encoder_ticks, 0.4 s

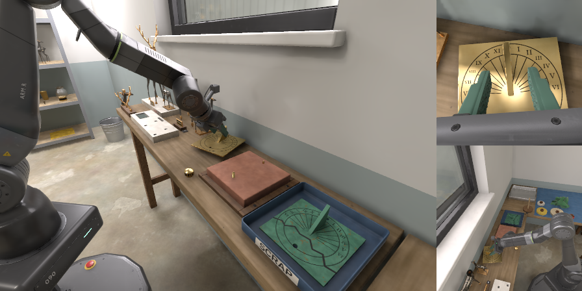R joints -43 35 86 30 23 -42, 513 409 60, 31 56 -77, 88 -48 0, 43. Torso joints 330. Camera 626 -292 383, -15 87 -47, 99 15 -3
1555,2450,3026,2386,2310,1573,43,330

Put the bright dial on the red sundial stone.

1548,2494,3002,2404,2290,1559,43,330
